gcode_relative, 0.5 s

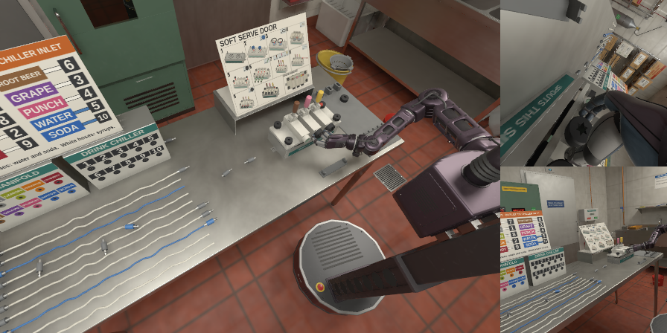R 455 150 920, 94 25 -25, -25 97 0, 49, tips 13 9 104, 20 70 105, 6 70 106, -8 35 51, -18 34 46. Base. Camera -60 638 1703, 48 -18 -86, -29 -96 4

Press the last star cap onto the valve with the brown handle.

G91 G1 X-20.2 Y-15.9 Z56.2 A-0.5 B3.1 C-4.2 S50.5
M100 (thumb) -0.1 -2.1 0.0
M100 (index) -0.6 3.8 0.0
M100 (middle) 0.0 4.2 0.0
M100 (ring) 0.0 0.5 1.7
M100 (little) -0.2 0.3 0.9
